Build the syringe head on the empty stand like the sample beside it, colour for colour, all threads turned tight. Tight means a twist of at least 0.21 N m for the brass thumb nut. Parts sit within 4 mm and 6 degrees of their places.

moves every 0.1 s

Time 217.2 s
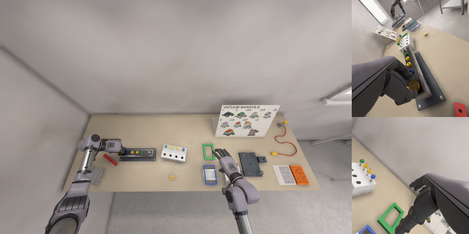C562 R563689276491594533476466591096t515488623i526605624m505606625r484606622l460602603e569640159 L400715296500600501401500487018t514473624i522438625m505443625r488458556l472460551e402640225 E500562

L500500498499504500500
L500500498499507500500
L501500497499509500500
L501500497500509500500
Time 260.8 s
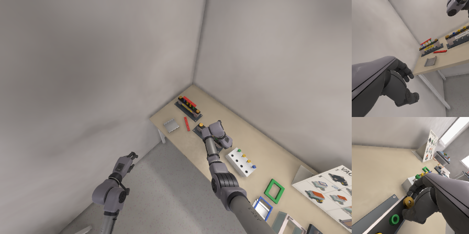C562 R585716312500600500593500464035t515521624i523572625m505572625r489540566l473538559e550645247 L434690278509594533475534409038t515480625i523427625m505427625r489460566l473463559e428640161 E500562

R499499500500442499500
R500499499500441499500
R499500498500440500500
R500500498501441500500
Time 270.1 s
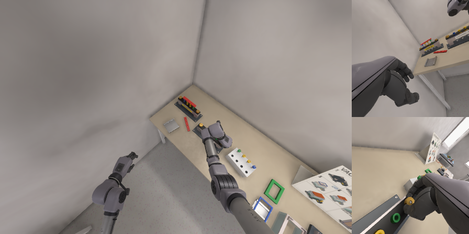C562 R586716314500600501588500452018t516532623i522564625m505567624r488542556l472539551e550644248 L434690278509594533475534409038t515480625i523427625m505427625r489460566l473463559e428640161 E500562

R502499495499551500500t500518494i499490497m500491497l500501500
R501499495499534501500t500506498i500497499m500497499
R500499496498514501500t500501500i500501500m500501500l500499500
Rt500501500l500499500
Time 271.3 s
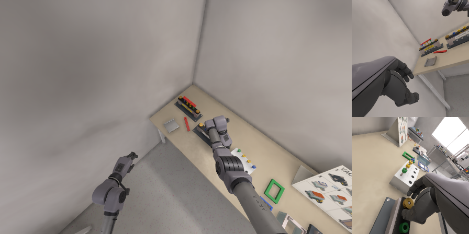C562 R586716312501600500555499416036t515521624i523571625m505573625r489540564l473538557e553634263 L434690278509594533475534409038t515480625i523427625m505427625r489460566l473463559e428640161 E500562

Rt500501500r500500503
Rl500500502
hold
R500500500500496500500
R499500500500477500500
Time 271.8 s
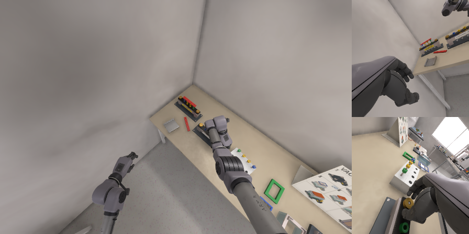C562 R586716313501600500556499417035t515522624i523572625m505572625r489540566l473537560e553634262 L434690278509594533475534409038t515480625i523427625m505427625r489460566l473463559e428640161 E500562

R498501500500457500500
R498502498500446500500
R499500499500444500500
R499499500500444500500
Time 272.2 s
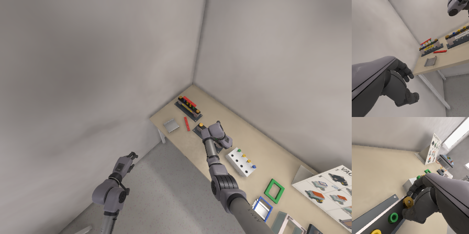C562 R586716313500600499596500471035t515522624i523572625m505572625r489540566l473537560e549647242 L434690278509594533475534409038t515480625i523427625m505427625r489460566l473463559e428640161 E500562

R499500500501443500500
R499500499501443500500
R500499499501443499500
R500499499501443500500
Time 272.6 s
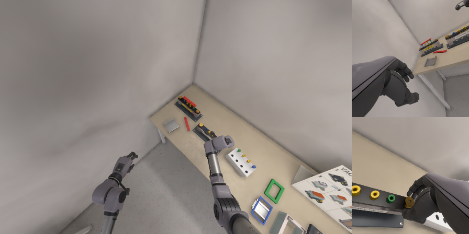C562 R585716312500600499587500549035t515522624i523572625m505572625r489540566l473537560e551654221 L434690278509594533475534409038t515480625i523427625m505427625r489460566l473463559e428640161 E500562

R500500499501447500500
R501499499501465500500
R500499500501487500500
hold
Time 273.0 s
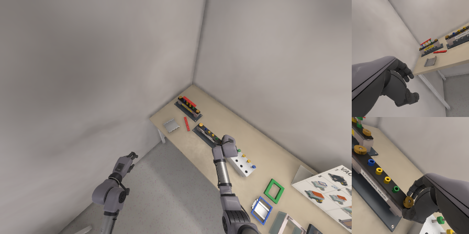C562 R585716312501600500553500585035t515522624i523572625m505572625r489540566l473537560e558655212 L434690278509594533475534409038t515480625i523427625m505427625r489460566l473463559e428640161 E500562

Rt500501500m500498500
Rt500504500i500496500m500495500
Rm500495500
Rt500504500m500495500
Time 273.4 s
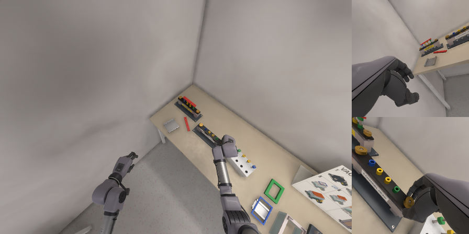C562 R585716312501600500553500585029t515525624i522569625m505569626r489540566l473537560e558655212 L434690278509594533475534409038t515480625i523427625m505427625r489460566l473463559e428640161 E500562

Rt500503500i500496500m500499499
R500500500t500503500m500500499
Rt500503500i500499500
Rt500503500i500501500
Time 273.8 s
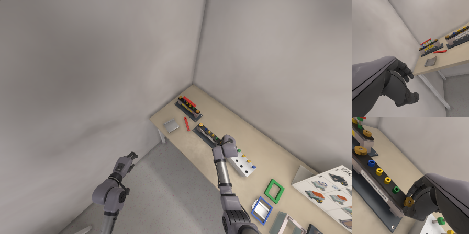C562 R585716312501600500553500585024t515529624i522567625m505568625r489540566l473537560e558655212 L434690278509594533475534409038t515480625i523427625m505427625r489460566l473463559e428640161 E500562

Rt500504500
Rt500505498i500496499m500497499
Rt502519494i499488497m500490497r500500498l500500498
Rt504532486i498481494m500483493r500500497
Rt505535483i498480493m500482492l500500497
R500499500500504500500t505536483i498480493r500500497
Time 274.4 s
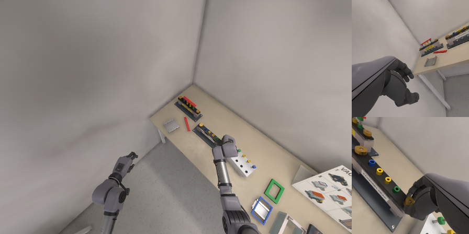C562 R585716312500600500553500585018t515532623i522566625m505566624r489540563l473537557e558655212 L434690278509594533475534409038t515480625i523427625m505427625r489460566l473463559e428640161 E500562

R500499500500507500500m500482493r500500497l500500498
R500500500500509500500m500482492l500500498
R501500500500510500500r500500497l500500498
R501500500500510500500
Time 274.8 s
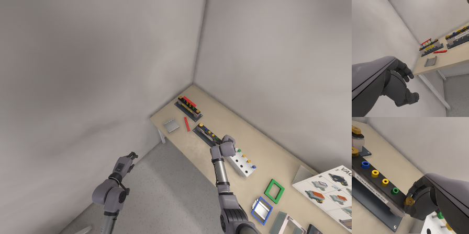C562 R585716312500600500564500577018t514532624i522565625m505566625r489540559l473537555e556655213 L434690278509594533475534409038t515480625i523427625m505427625r489460566l473463559e428640161 E500562

R501500500500510500500r500501497l500501498
R501500500500510500500
R501499500500509500500
R501499500500506499500r500501499l500501498
